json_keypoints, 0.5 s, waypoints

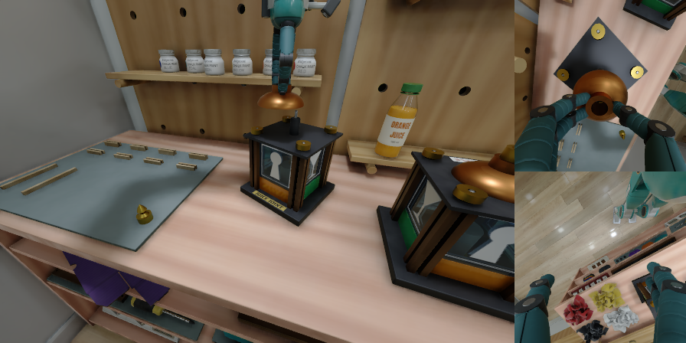R 270 -326 386, 0 0 -100, 0 100 0, 126, tips 0 -75 146, 12 74 147, -12 74 147. L 493 315 267, 1 1 -100, -74 -67 -1, 29, tips 0 24 145, 12 -22 146, -12 -22 146. Base. Head 45 32. Camera 172 63 318, 60 60 -53, 71 -71 0
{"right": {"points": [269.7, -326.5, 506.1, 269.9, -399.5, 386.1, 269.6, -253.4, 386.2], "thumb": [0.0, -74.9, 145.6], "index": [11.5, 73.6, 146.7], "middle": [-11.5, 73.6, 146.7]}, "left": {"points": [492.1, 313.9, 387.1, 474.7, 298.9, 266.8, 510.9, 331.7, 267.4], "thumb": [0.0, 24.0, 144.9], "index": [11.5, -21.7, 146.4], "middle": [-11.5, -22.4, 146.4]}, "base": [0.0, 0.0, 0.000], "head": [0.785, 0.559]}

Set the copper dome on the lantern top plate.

{"right": {"points": [269.5, -326.7, 506.1, 269.7, -399.5, 386.0, 269.4, -253.4, 386.2]}, "left": {"points": [517.1, 292.2, 380.5, 505.7, 282.2, 260.3, 530.8, 305.0, 260.8], "thumb": [0.0, 7.6, 139.2], "index": [11.5, -8.8, 142.5], "middle": [-11.5, -9.9, 142.7]}, "head": [0.783, 0.559]}
